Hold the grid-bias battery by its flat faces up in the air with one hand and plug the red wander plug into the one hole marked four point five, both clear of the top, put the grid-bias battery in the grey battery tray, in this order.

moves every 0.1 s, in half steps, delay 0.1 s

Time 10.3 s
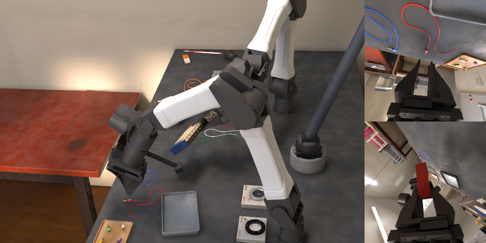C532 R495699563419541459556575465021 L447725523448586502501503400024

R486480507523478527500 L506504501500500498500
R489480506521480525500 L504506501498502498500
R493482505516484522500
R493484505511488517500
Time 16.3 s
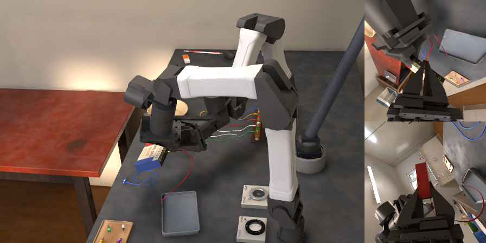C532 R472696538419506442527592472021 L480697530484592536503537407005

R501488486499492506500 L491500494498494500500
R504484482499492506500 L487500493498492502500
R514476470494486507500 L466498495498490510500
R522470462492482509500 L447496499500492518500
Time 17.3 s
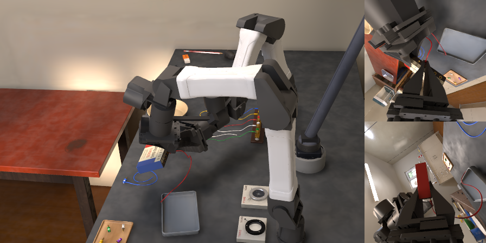C532 R472695537421506440526593474021 L479697529482592534506536407005

R557442422481462512500 L375492502501490543500
R573432409479456514500 L352488501501490551500
R587422398476448515500 L332484501502488560500
R599414390474442517500 L314480499502486568500
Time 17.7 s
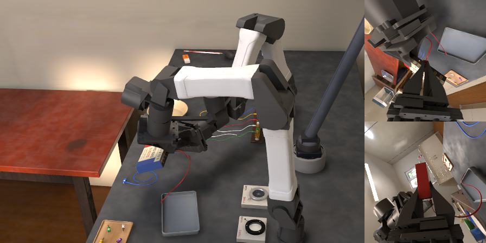C532 R472695536421505439526593474021 L477697529484593534506535407005

R601412389 L312478499503484570500
R601410389472442517500 L312476499
hold
hold
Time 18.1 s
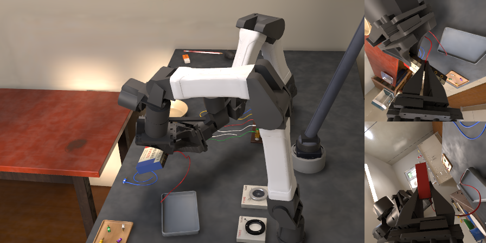C532 R473695536421506439527593475021 L476698529485593534506536407005

L316472498
hold
hold
R604406385472440518500 L308470498502482578500
R609402382470438518500 L300468498501482580500
R612400379470436518500 L293466501502482584500
R617398374469432520500 L287466502504482589500
R622396371469430520500 L279462502503480591500
R624392369467428520500 L272462503505480593500
R624392367 L270460502504480595500
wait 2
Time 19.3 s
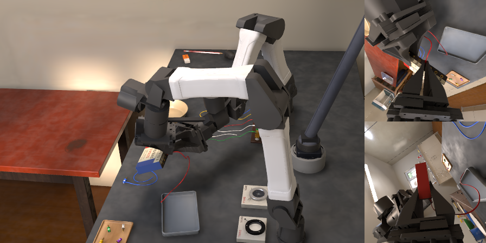C532 R473695536421506438527593474021 L476698529484593534505536407005

R629388364467426522500 L267456501504478597500
R634386361467424522500 L262450502503478601500
R639382358464422523500 L258446502504476605500
R641380354464420523500 L254442501503476609500
R646376351464418523500 L251436500504474613500
R651376350462416523500 L247430499504474615500
R651376350
R651376350 L247430499
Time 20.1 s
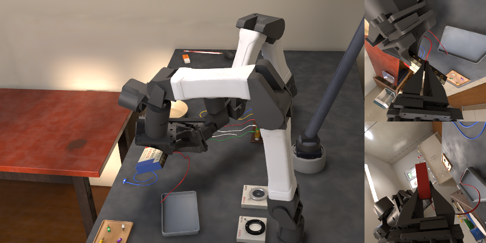C532 R473695536422505438527593474021 L476698529482592535504536407005

hold
hold
R500500500500500500500 L500500500500500500500
hold
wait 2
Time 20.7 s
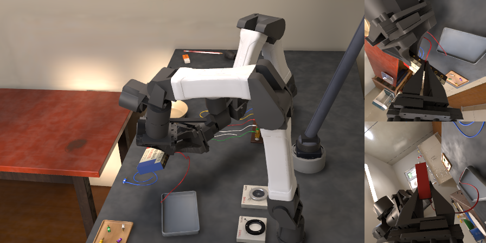C532 R474696536420507440527593475021 L479698528488593534506535407005

hold
hold
hold
R497488497495498503500 L482498508502500509500
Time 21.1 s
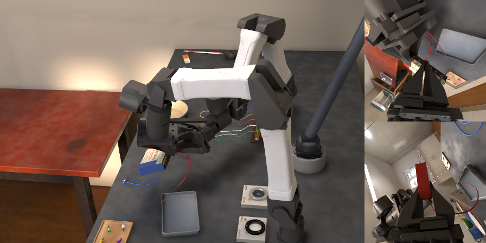C532 R473696537420507440527593475021 L479698528487593534505535407005

R493490503497500503500 L488498508503500505500
R491490506497502503500 L495498505502500502500
R488490510497504503500 L503498507502500498500
R485492515498506502500 L509498506503500497500
R484492517 L513498505501500494500
R488488510495504503500 L505498507502500498500
R493484503495502503500 L494498507502500502500
R493482503495500505500 L492498507503500505500
L492498507
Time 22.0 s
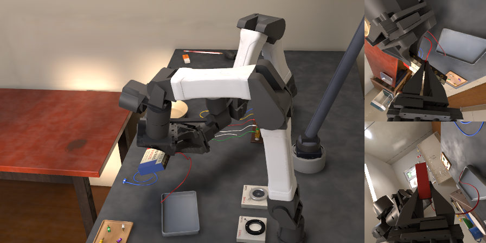C532 R473696537420507440527593475021 L479698528487593535505535407005

hold
hold
hold
L497498505502500502516
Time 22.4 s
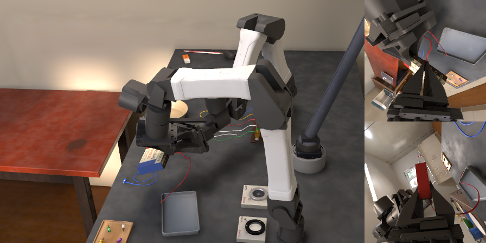C532 R472696537420507440527593475021 L478698529486593535505536407007

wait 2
L494500501
L494496501
R498484498493498503500 L491480502502500511500
R497484493493496503500 L488460497505500515500
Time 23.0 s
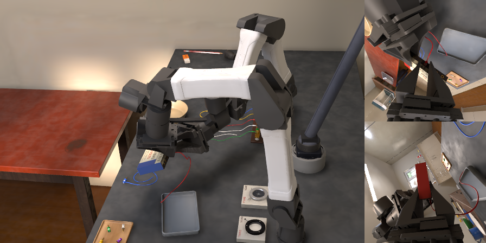C532 R472696537420507440527593475021 L478698529486592536505537407021

R490488490494494499500 L497440485504498517500
R483494484495494493500 L509430475
R475500474496492483500 L513438468502498511500
R471506465497490475500 L508452465500498508500
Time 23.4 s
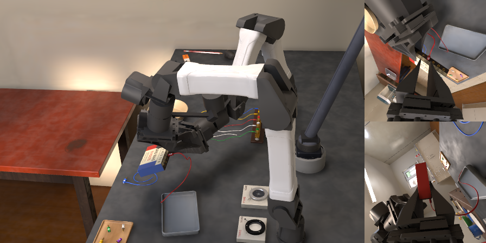C532 R471698535424512437534591476021 L479688526480591537503538408021

R469510463498488469500 L505466468499498506500
R469512463501488465500 L504472472
R471508463500488463500 L503474474497500505500
R475502464500488461500 L503476474497500505500
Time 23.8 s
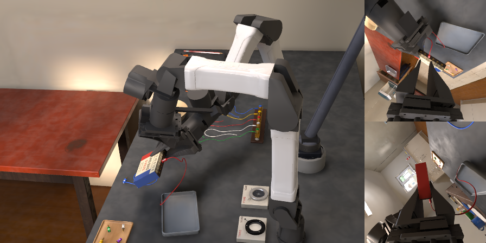C532 R467701529432527432553583480021 L480685521479591536504537407021

R480496467498490461500 L503478478497500505500
R486492468498490463500 L502480480497500503500
R492490470498492463500 L502484482498500502500
R498490471500492463500 L501488486
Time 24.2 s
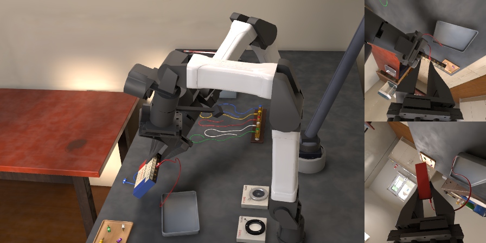C532 R465701523448546428576563486021 L481683518478591534503536407021

R504492472500490461500 L498494489500502498500
R512496474500490461500 L498494491501502496500
R520500474500492461500 L500494492503502497500
R525498471498492461500 L503498495503502495500
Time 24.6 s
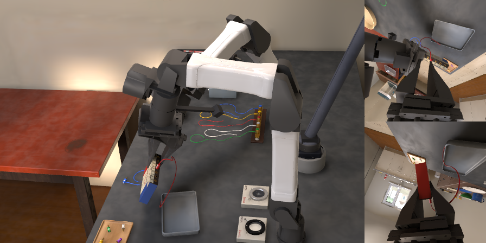C532 R467702520464558427589545492021 L480682516479591534503536407021

R532496466498492463500
R541494460497490465500 L505498503506502493500
R545494463497492465500
R550498457497490467500
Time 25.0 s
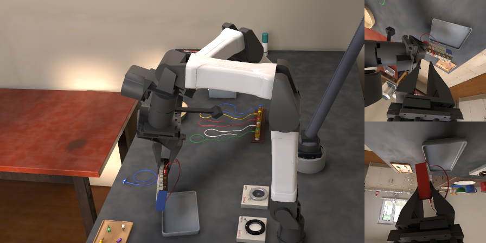C532 R475706517485568428598519497021 L480682514479592534504535406021

R548498457495492474500
R542498458494492482500
R533496458492492490500
hold
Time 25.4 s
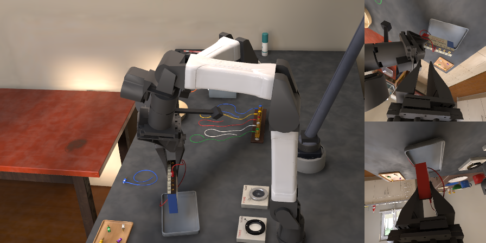C532 R481708516497572430600502498021 L481682513480593532505533406021

hold
hold
hold
R521488459487492501500 L498496508
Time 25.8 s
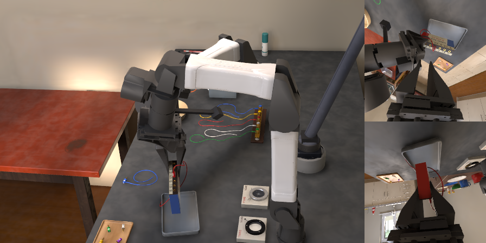C532 R481708515498572430600502499021 L481682513480593532505533406021

R524488456485490503500 L496494491513504499500
R528500453483488504500 L492494470
R530516464483490503500 L484494452512502501500
R524520474485492501500 L482494449510500502500
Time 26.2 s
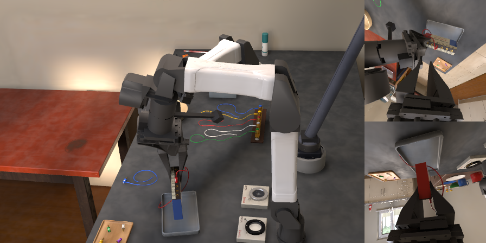C532 R484712510500568426600503503021 L480682506482592535504537407021

R510512482487494503500 L488492461
R501504486 L494494478
R500504492491498504500
R504508501498500500500 L498498498502500500500
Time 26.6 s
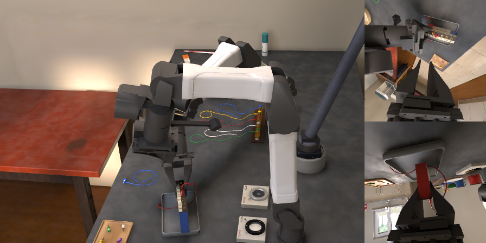C532 R484718507502563422600504505021 L479681501481591537504538408021

R509512506 L498498500
R508512512
hold
hold
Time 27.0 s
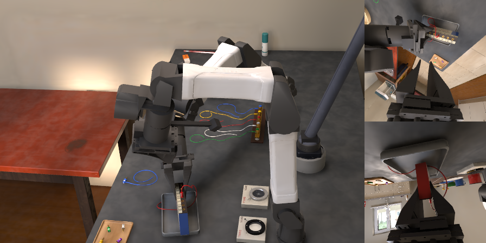C532 R484718506502562422600505506021 L479681501480591537504538408021

R499478504500500502500
R491450502495498505500
R490448510497500505500
R487454522501504504500
R482464527501506504500
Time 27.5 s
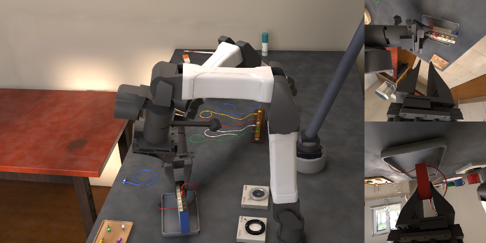C532 R484717509502564424600504506021 L479681501480591537504538408021

R481466521498506508500
R483482511
R489502504497502505500
R491506502
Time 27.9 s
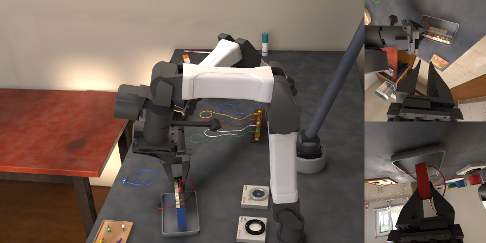C532 R483718511500565424600504503021 L479681501480591537504538408021

R490502498
hold
R493498503
R495498505500502502500
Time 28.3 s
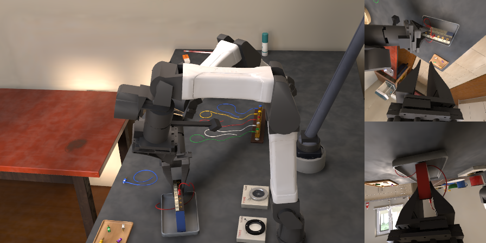C532 R482719510499564423600506503021 L479681501480591537504538408021

R495500505
R495500505502502502525
hold
hold
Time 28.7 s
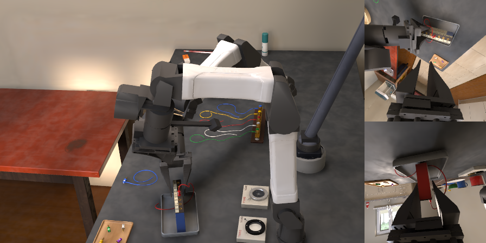C532 R482719511498565424600506503046 L479681501480591537504538408021

hold
R497496505500500502500
R498480510498498502500
R498464518496494501500
R500444531
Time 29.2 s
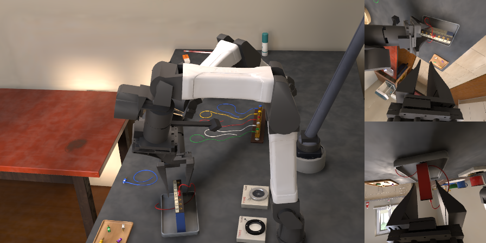C532 R482718512500564423600506504046 L479681501480591537504538408021

R500426539
R498402540495498505500
R494390536492498507500
R494400527
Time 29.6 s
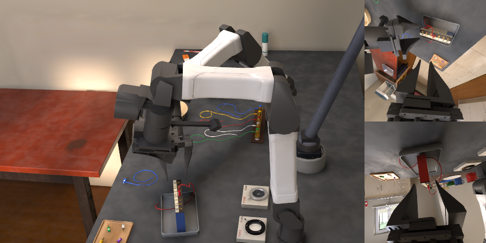C532 R481706519500564423600506505046 L479681501480591537504538408021

R496420520
R499446512
hold
hold
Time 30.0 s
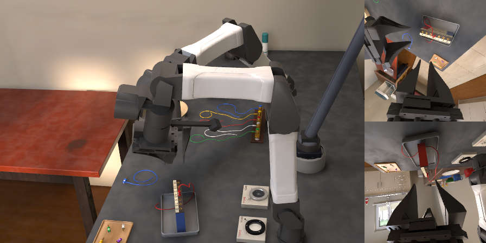C532 R481699521500563423600506505046 L479681501480591537504538408021

hold
hold
hold
hold
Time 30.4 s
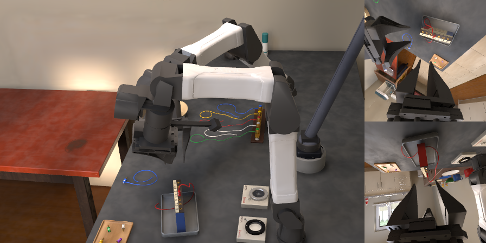C532 R481699521500564423600506505046 L479681501480591537504538408021

hold
hold
hold
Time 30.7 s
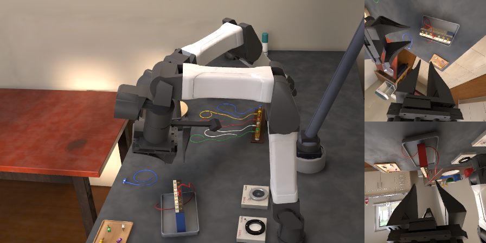C532 R481699521500563423600506505046 L479681501480591537504538408021

hold
hold
hold
hold
hold
hold
hold
hold
R500470500
done
